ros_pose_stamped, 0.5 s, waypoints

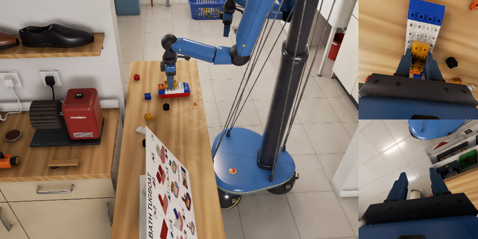R 236 -218 157, 0 0 -100, 0 100 0, 50. L 456 210 71, 0 0 -100, -34 94 0, 31. Base. Camera 100 1519 1034, 17 -73 -67, -97 -23 0
right_pose: {position: {x: 0.2361, y: -0.2177, z: 0.1571}, orientation: {x: -0.002, y: 1.000, z: 0.000, w: 0.001}}
right_gripper: {position: 0.0495}
left_pose: {position: {x: 0.4565, y: 0.2097, z: 0.0712}, orientation: {x: -0.175, y: 0.985, z: 0.000, w: 0.001}}
left_gripper: {position: 0.0305}
base: {forward: 0.0000, left: 0.0000, turn_left: 0.000}

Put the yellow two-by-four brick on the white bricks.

right_pose: {position: {x: 0.2366, y: -0.2176, z: 0.1568}, orientation: {x: -0.002, y: 1.000, z: 0.000, w: 0.001}}
left_pose: {position: {x: 0.4570, y: 0.2098, z: 0.0674}, orientation: {x: -0.174, y: 0.985, z: 0.000, w: 0.001}}
left_gripper: {position: 0.0002}
base: {forward: 0.0000, left: 0.0001, turn_left: 0.000}
